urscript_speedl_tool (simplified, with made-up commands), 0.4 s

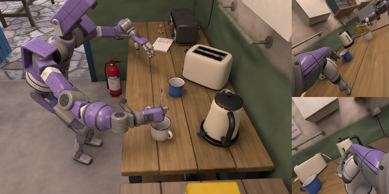R 61 671 700, 40 40 82, 91 -23 -34, 0, tips 20 38 105, 20 51 109, 6 45 63, -10 43 56. L -20 684 1170, 25 93 -26, -69 36 63, 96, tips 15 12 123, 21 -106 124, 4 -106 125, -13 -107 122. Camera 1691, -1 66 75, 100 2 0

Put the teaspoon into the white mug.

right: speedl(in_tool([-0.078, -0.014, 0.023, 0.00, 0.00, 0.00]), a=5)
right: rq_move(255)
right: set_thumb([0.000, -0.001, 0.002])
right: set_index([0.000, 0.000, 0.000])
right: set_middle([0.000, 0.000, 0.000])
right: set_ring([0.000, 0.000, 0.000])
left: speedl(in_tool([0.000, 0.000, 0.000, 0.00, 0.00, 0.00]), a=5)
left: rq_move(0)
left: set_thumb([0.000, 0.000, 0.000])
left: set_index([0.000, 0.000, 0.000])
left: set_middle([0.000, 0.000, 0.000])
left: set_ring([0.000, 0.000, 0.000])
